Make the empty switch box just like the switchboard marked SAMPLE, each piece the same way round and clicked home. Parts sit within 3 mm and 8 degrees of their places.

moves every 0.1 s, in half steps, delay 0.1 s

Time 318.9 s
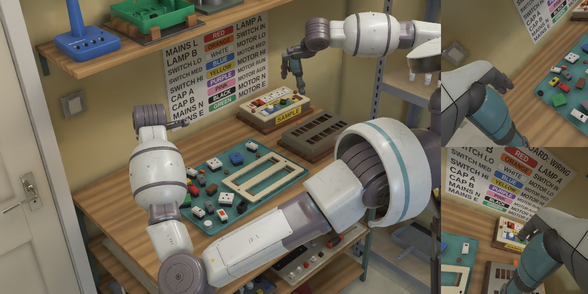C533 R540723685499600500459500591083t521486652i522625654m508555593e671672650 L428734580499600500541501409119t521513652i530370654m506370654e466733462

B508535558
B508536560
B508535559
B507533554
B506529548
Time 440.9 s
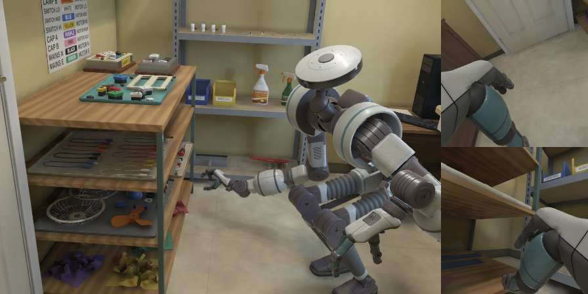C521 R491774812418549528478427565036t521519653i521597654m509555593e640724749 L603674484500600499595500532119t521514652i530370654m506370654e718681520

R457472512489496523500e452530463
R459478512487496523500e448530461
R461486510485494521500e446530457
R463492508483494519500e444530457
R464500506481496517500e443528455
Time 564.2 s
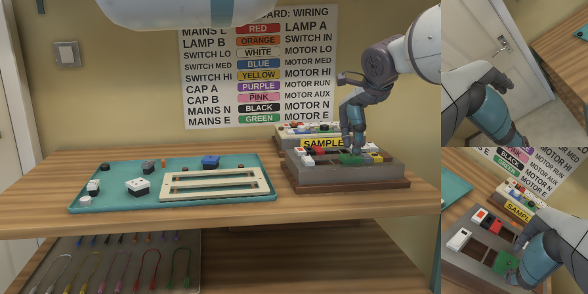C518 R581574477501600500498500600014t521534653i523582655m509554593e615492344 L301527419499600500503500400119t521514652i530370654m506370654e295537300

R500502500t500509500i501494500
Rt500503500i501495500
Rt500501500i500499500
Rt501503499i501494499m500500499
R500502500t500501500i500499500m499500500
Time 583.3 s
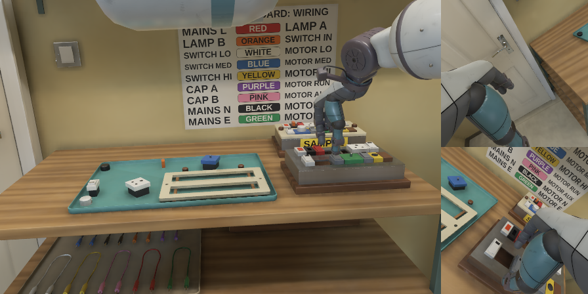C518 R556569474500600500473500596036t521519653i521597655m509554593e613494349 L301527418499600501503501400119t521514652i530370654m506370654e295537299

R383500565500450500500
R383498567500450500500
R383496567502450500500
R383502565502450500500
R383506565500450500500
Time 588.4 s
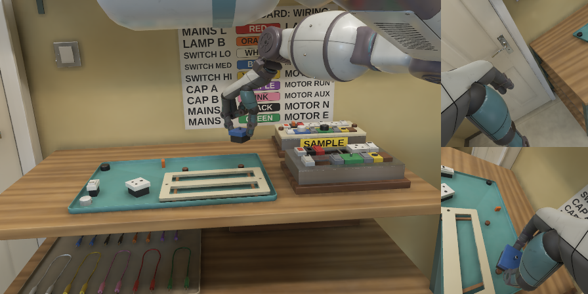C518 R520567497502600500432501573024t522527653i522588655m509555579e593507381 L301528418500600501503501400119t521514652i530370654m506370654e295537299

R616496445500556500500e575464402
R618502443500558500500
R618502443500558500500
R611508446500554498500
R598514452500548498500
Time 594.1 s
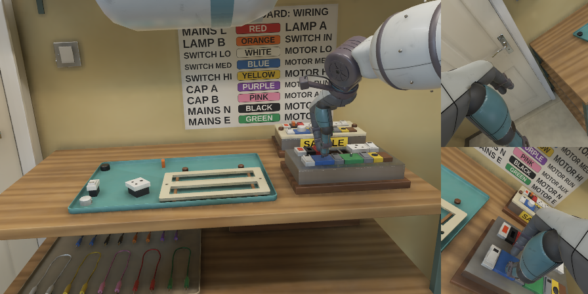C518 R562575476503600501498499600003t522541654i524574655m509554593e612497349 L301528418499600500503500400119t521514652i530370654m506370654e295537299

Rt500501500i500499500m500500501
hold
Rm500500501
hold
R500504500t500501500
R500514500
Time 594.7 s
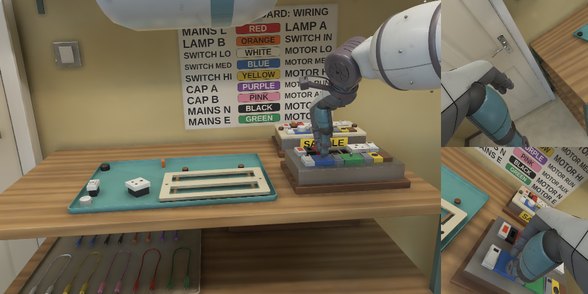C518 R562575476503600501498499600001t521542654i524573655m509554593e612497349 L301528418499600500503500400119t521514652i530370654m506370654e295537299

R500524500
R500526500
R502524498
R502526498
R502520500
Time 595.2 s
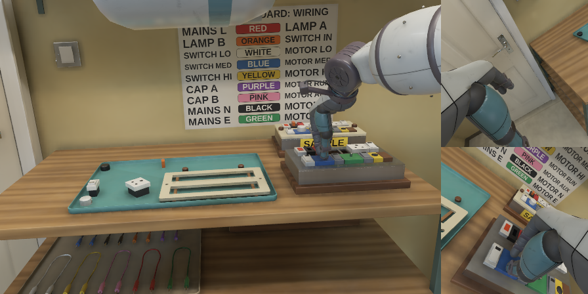C518 R562578476502600501498499600000t521543653i524573655m509554593e612498349 L301528418500600501503501400119t521514652i530370654m506370654e295537299

R502504500
R502488500
R502484500
hold
hold
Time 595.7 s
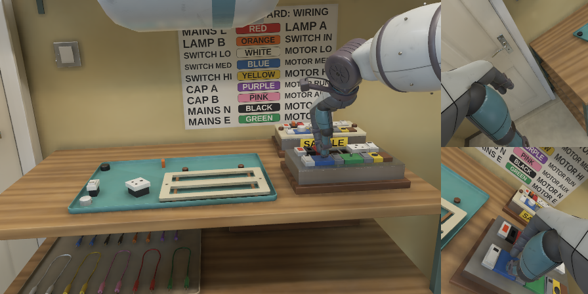C518 R563575476502600501498499600000t521543653i524573655m509554593e612497349 L301527419499600500503500400119t521514652i530370654m506370654e295537300

hold
R486486500498492500500t500498500i500502500
R467474501498480500500t500495500i499505500
R441472501500464500500t500491500i499508500
R421484498500452500500t500489500i498510500
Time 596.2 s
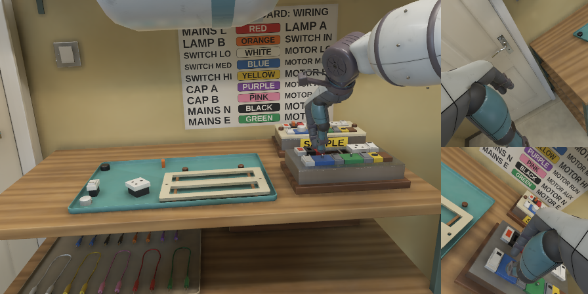C518 R556571476503600501485500599007t521538653i523578655m509554593e612497350 L301527419499600500503500400119t521514652i530370654m506370654e295537299

R404492496498440500500t500489500i498511500
R393494498498434502500t500489500i498511500e479512547
R389496499498430502500t500489500i499511500
R389496499498430502500
R387498497496430501500
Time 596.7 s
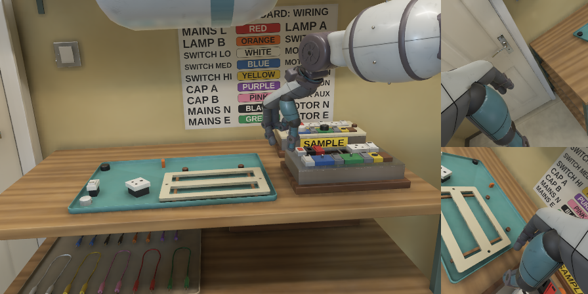C518 R527570476503600501429501571033t521521653i522595655m509554593e606501362 L301528419499600500503500400119t521514652i530370654m506370654e295537299

R387498497496430501500
R387498497498430502500
R387498497498430502500
R387500497496430501500e426528588
R387500499496432499500
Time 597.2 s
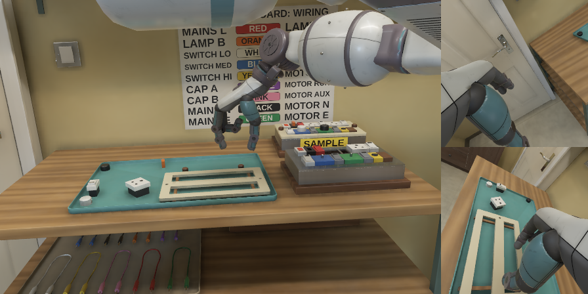C518 R502570475502600501403502523034t521520653i522596655m509554593e591510381 L301527418499600500503500400119t521514652i530370654m506370654e295537299

R387500499498432500500
R387504497498430500500
R387504497498430500500
R387502497498430500500e386506588
R387502497496432499500e378498585
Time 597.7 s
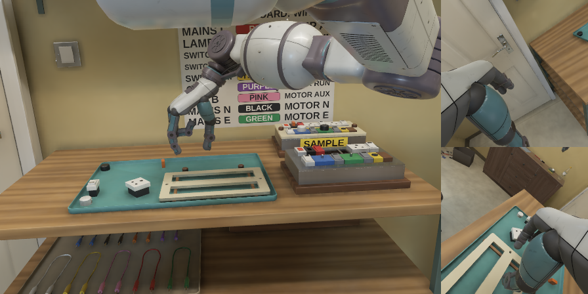C518 R470570474501600501410501457034t521520653i522596655m509554593e566515403 L301528419499600500503500400119t521514652i530370654m506370654e295537299

R389502497498432498500e371494580
R387504497498432498500e362494572
R387504497498430498500e357490565
R387506497498430500500e350486558
R387508497500432500500e345484547
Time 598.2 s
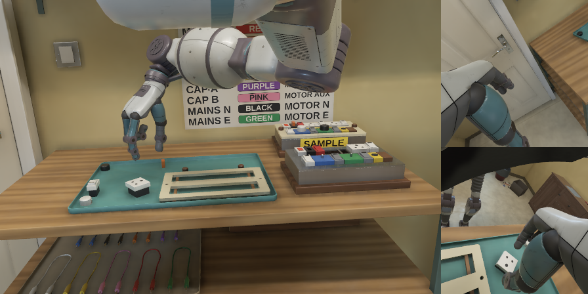C518 R442572474500600499451499413034t521520653i522596655m509554593e532513421 L301528419499600500503500400119t521514652i530370654m506370654e295537299

R387510497500432498500e341474537
R389512495500432498500e337456532
R397520497500438498500e347460519
R413524499502446498500e362474505
R438536499502460498500e393494496
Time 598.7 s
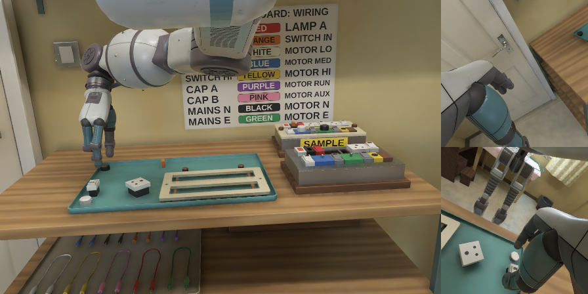C518 R416576473500600499503499400034t521520653i522596655m509554593e493506428 L301528418499600500503500400119t521514652i530370654m506370654e295537299

R460540500502474498500e426494493
R482540499502488498500e458496496
R494528501e482496497
R502514502e496498499
hold
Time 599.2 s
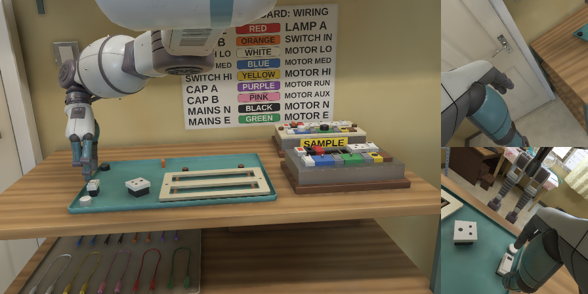C518 R413583473501600499511499401034t521520653i522596655m509554593e482505427 L301528419499600500503500400119t521514652i530370654m506370654e295537299

R500502500
hold
R500504500
R500512500
R500524498502500502500
R500532498
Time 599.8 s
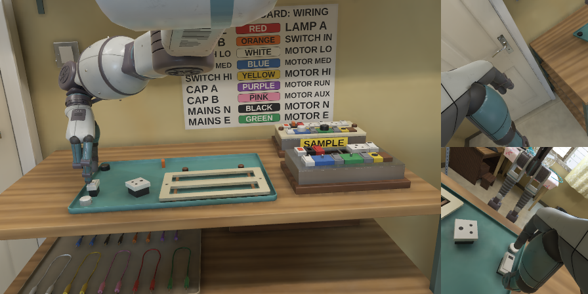C518 R413586473500600500511500401034t521520653i522596655m509554593e481507426 L301528418499600500503500400119t521514652i530370654m506370654e295537299

R502532500
R500526500
R500518500
R498508500
hold
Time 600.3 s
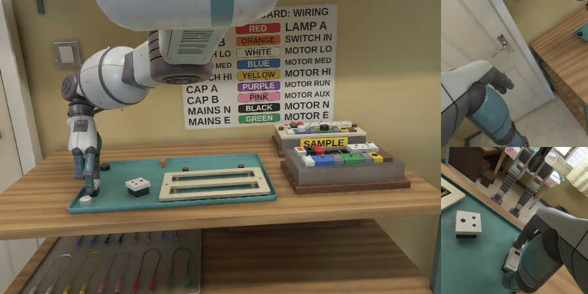C518 R413591473500600500511500401034t521520653i522596655m509554593e480509425 L301528419499600500503500400119t521514652i530370654m506370654e295537299

hold
hold
Rt500505500i500496500
Rt500507500i500495500
Ri500495500
Rt500505500i500494500
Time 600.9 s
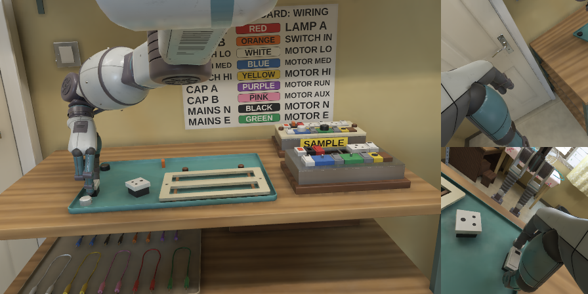C518 R413591473500600500511500401026t521526653i522592655m509554593e480509425 L301528419499600500503500400119t521514652i530370654m506370654e295537299

Rt500502499i500496499m500500499
Rt501508498i501491498m500500497
Rt501515497i502486497m500499496
Rt501517497i502485497m500499496
Ri502485497m500500496
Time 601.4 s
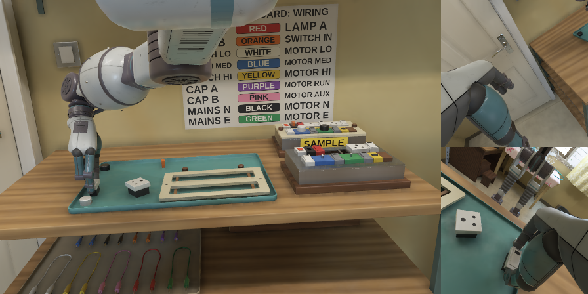C518 R413591473500600500511500401023t521528653i522589654m509554590e480509425 L301528418499600500503500400119t521514652i530370654m506370654e295537299

Ri502484497m500500496
Rt502516497m500500496
Rm500500496
hold
R502488500m500500496
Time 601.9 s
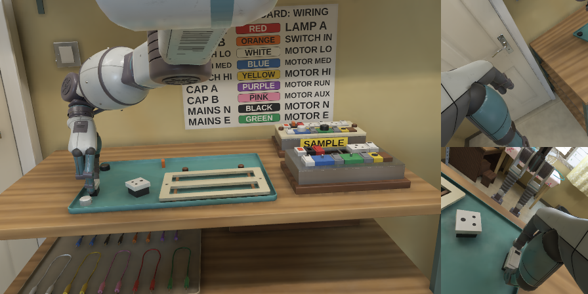C518 R413591473500600500511500401023t521528653i522589654m509554583e480509425 L301528418499600500503500400119t521514652i530370654m506370654e295537299

R502464500
R514438502500508500500e538470514
R534422505500518500500m500501498e570464519
R567426510498536500500e611474517
R601440513498554502500e648490508
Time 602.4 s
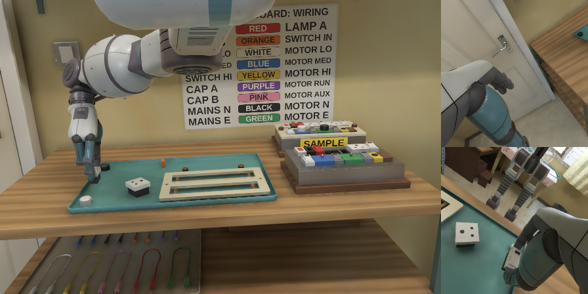C518 R419577474500600501499501400023t521528653i522589654m509555579e494503428 L301528418500600501503501400119t521514652i530370654m506370654e295537299

R627458519498566502500e673500496
R636468521498572502500e679502481
R637482517498574502500e673508467
R635486518498574502500e667506454
R634486520498574502500e658502445
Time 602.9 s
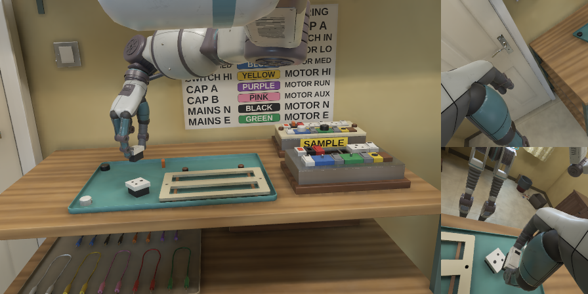C518 R452569479501600501442502419023t521528653i522589654m509555579e537503423 L301527419500600501503501400119t521514652i530370654m506370654e295537299

R637492519498574502500e649502436
R639496519500574502500e643500426
R639494519500574502500e633494421
R637496519500574502500e624492418
R635498518500574502500e614490416
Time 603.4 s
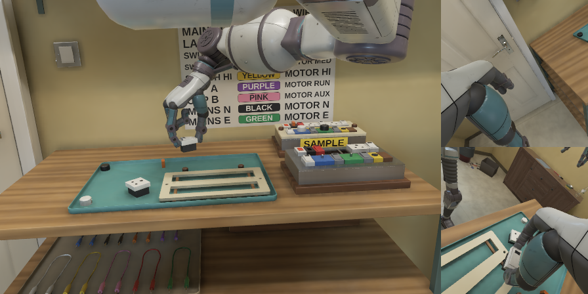C518 R483567483501600500407501464023t521528653i522589654m509555579e571502405 L301528419500600501503501400119t521514652i530370654m506370654e295537299

R634498520500574502500e604486415
R636500521502572502500e594482413
R637500519502572500500e584478414
R635500518502574500500e575476416
R635500518500574500500e567474421
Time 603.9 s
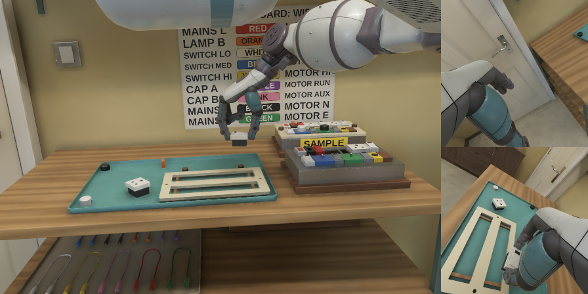C518 R520566488501600500406501534023t521528653i522589654m509555579e594497384 L301527419500600501503501400119t521514652i530370654m506370654e295537299

R635504518500574500500e557476428
R636502521502572500500e549474433
R636504521502572498500
R635506518502574498500
R635510518502574498500
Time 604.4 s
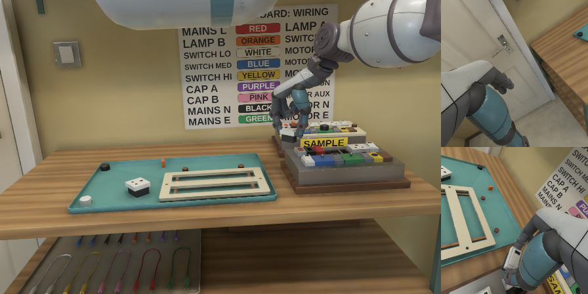C518 R551567492500600499440501580023t521528653i522589654m509555579e605491368 L301527418500600501503501400119t521514652i530370654m506370654e295537299

R629512517502570498500
R615514517500562498500e513488478
R593520514500552498500e508492489
R573524511501540496500
R547528507503526496500
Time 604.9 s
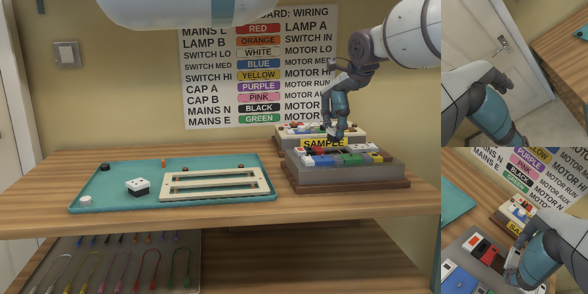C518 R579570496499600499490501599023t521528653i522589654m509555579e608489363 L301528418499600500503500400119t521514652i530370654m506370654e295537299

R524528504
R508524501500504498500
hold
hold
R500500500500500498500
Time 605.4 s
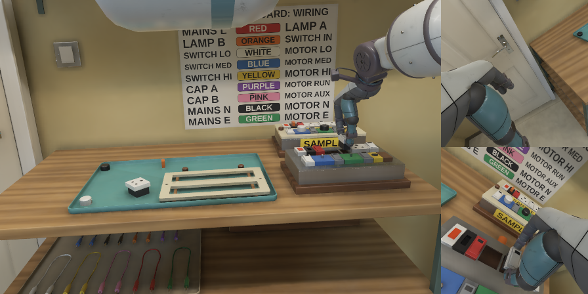C518 R584575497500600499498501600023t521528653i522589654m509555579e608491363 L301528419499600500503500400119t521514652i530370654m506370654e295537299

hold
hold
R500502500
R498504498500500498500
R498506498
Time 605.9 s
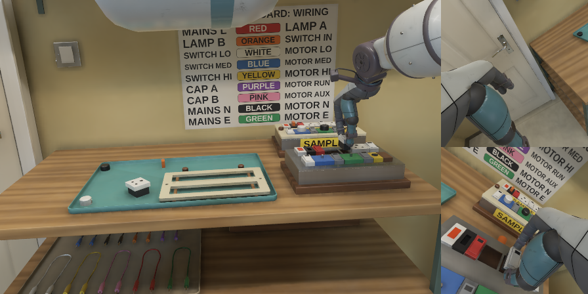C518 R584575497501600500498501600023t521528653i522589654m509555579e608491363 L301528418499600500503500400119t521514652i530370654m506370654e295537299

R498508498500500498500
R500510500
R500512500
R500512500
R500512500
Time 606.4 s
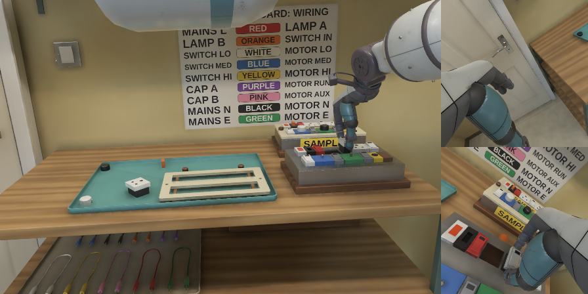C518 R584578496502600500498500600023t521528653i522589654m509555579e608492363 L301528419499600500503500400119t521514652i530370654m506370654e295537299

R500510500
R500510500
R500514500
R500516500
R500518500
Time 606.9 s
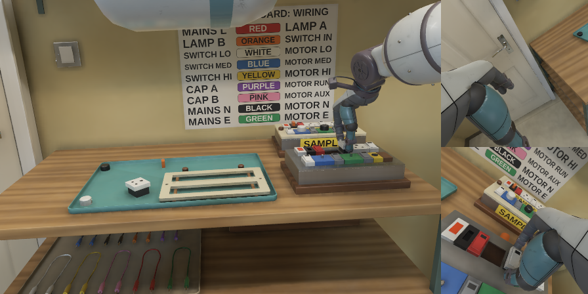C518 R584580496502600500498500600023t521528653i522589654m509555579e607493364 L301528418500600500503500400119t521514652i530370654m506370654e295537299

R500516500
R500516498
R500500500
hold
hold
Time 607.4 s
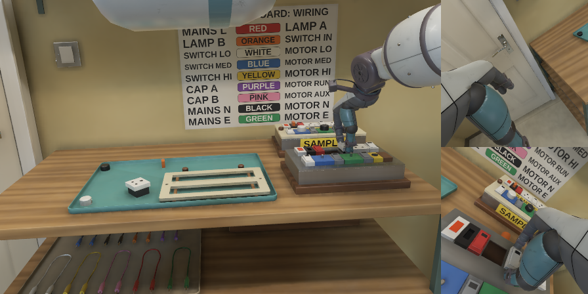C518 R584581496502600500498500600023t521528653i522589654m509555579e607493364 L301528418500600500503500400119t521514652i530370654m506370654e295537299

hold
hold
hold
R500500500t501512498i501488498m500501500
Rt500504499i500496499
R500498500t500499500i500501500m500499500
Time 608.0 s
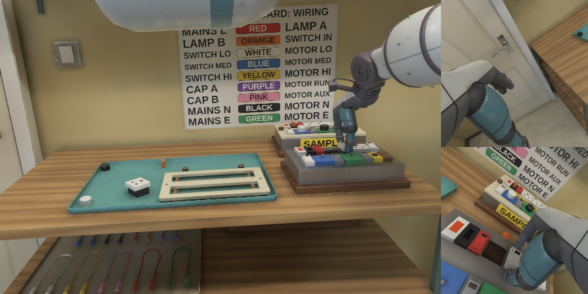C518 R584580496502600500498500600025t521527653i522590655m509555579e607493364 L301528418499600500503500400119t521514652i530370654m506370654e295537299

R500494500m500499500
R500484500t500499500
R500472500i500501500
R501464504t500497500i499503500
R500462512t500493500i499507500m500500504
R499474536i500505500m500500507
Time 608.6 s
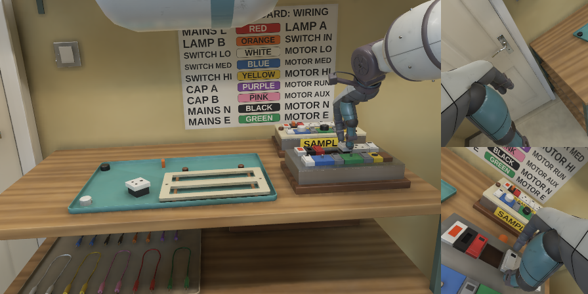C518 R584575497502600500498500600029t521525653i522592655m509555579e608491363 L301527418499600501503501400119t521514652i530370654m506370654e295537299

R496490556m500500507
R496504554m500500508
R499508536m500500507
R500514514
R500520502
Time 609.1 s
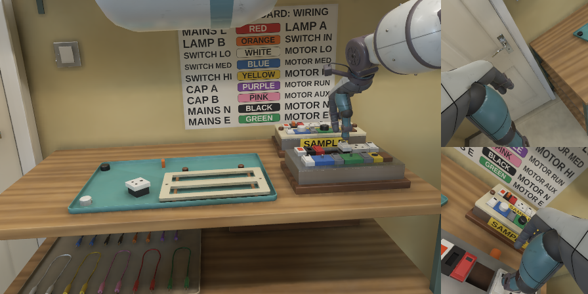C518 R583573507502600499498501600036t521519653i522596655m509554591e603494372 L301528419499600500503500400119t521514652i530370654m506370654e295537300

R501528496
R502528498m500500501e497504506
R502530500
R502532502t500502500
hold
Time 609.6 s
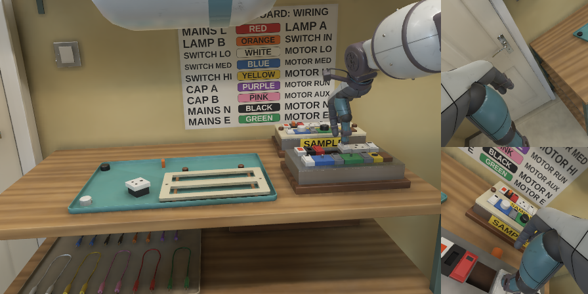C518 R583577507502600499498501600036t521519653i522596655m509554593e602494373 L301528418500600500503500400119t521514652i530370654m506370654e295537299

R502520498
R502502498
R502484500t502502501
R502480502
Rt501500500
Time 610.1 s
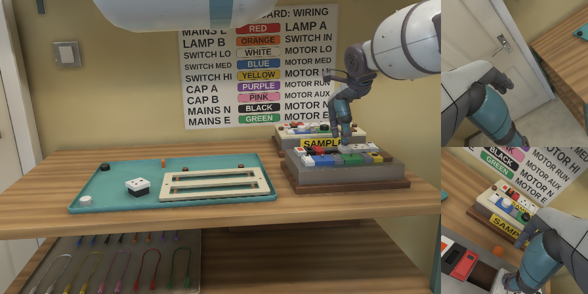C518 R583575507502600499498501600035t522520653i522596655m509554593e603494373 L301528419499600500503500400119t521514652i530370654m506370654e295537300

Rt500499500
hold
R496498499
R484488498500502500500
R467478493500506500500
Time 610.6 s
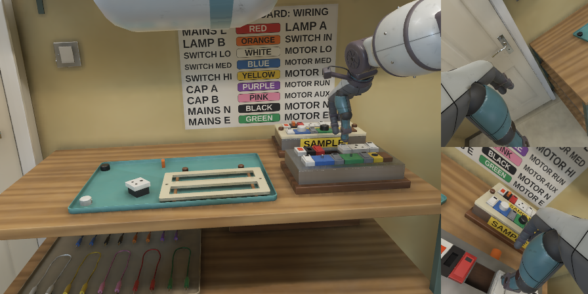C518 R583574507502600500498500600035t522520653i522596655m509554593e603493372 L301527418499600501503501400119t521514652i530370654m506370654e295537299

R438476484500512500500
R413484475500516500500
R391492469500518500500e497498508
R381496468500520500500e489502517
R375498469498522500500e482510526
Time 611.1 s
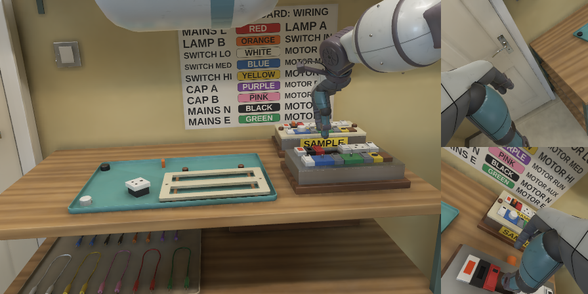C518 R560570501502600500513500599035t522520653i522596655m509554593e603492372 L301527418499600500503500400119t521514652i530370654m506370654e295537299

R374500467498522500500e477516533
R376502467498522500500e472520538
R376500467500522500500e465522545
R376498467500522500500e458522550
R376502467498522500500e449526557
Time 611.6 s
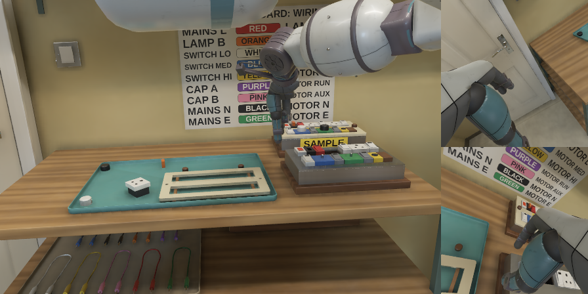C518 R528569493501600501532499595035t522520653i522596655m509554593e596497382 L301527418499600500503500400119t521514652i530370654m506370654e295537300

R375504469498522500500e442528562
R375504469498522500500e434530565
R374506467498522500500e427532568
R374502467498522500500e419532567
R374506465498522500500e411534567
